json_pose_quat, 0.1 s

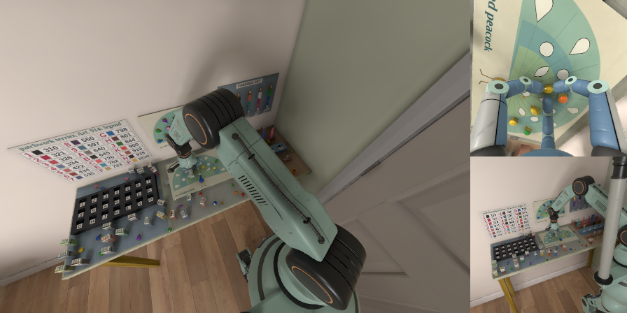R 523 209 816, 0 0 -100, 100 -8 0, 19, tips 0 -18 132, 15 7 132, -16 8 132. Base. Camera 38 180 1532, 54 -25 -81, -42 -91 0
{"arm": {"position": [0.523, 0.209, 0.816], "rotation": [0.002, -0.736, -0.677, 0.001], "gripper": 0.019, "thumb": [0.000, -0.018, 0.132], "index": [0.015, 0.007, 0.132], "middle": [-0.016, 0.008, 0.132]}, "base": [0.000, 0.000, 0.000]}

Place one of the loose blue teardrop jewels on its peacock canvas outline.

{"arm": {"position": [0.523, 0.209, 0.820], "gripper": 0.020, "index": [0.016, 0.008, 0.132]}}
